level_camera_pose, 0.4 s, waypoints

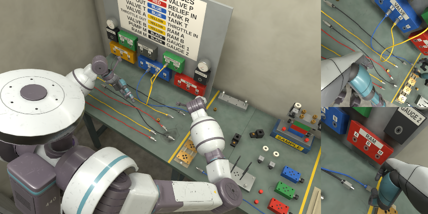R 235 1226 869, 2 100 4, 47 -5 88, 15, tips 25 33 133, 26 84 135, 8 54 93. L -142 1101 869, 66 40 -64, 5 -87 -49, 79, tips 22 12 152, 22 -123 155, 8 -54 93. Base. Camera 2067, 1 80 59, 100 -2 0
R559807467502600504547495588015t500500500i500500500m500500500 L465775467566540436505413451079t500500500i500500500m500500500 B500500500

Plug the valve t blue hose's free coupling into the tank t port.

R559809467503600503547496588015 L465775467566540436505413451054t500479501i500514500
